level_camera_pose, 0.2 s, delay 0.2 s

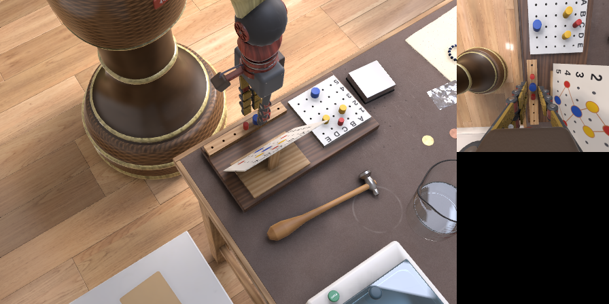R 29 892 534, -1 100 0, 54 0 -84, 26. Camera 970, -3 90 44, 100 3 0
R507723383499600500554500416026

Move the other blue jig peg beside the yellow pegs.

R507724383
